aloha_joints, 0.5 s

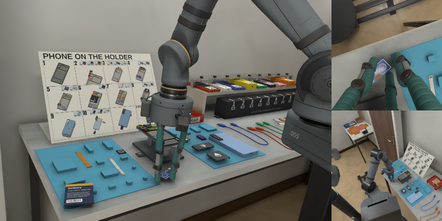R joints -25 76 37 123 3 23 -14, 411 -163 22, 4 4 -100, 78 63 5, 34. Torso joints 744. Base. Camera 647 439 390, -34 -89 -30, -94 32 10
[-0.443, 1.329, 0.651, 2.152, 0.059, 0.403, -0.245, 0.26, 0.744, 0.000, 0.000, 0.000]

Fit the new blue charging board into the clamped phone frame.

[-0.264, 1.299, 0.504, 2.058, -0.072, 0.680, -0.117, 0.24, 0.744, 0.000, 0.000, 0.000]
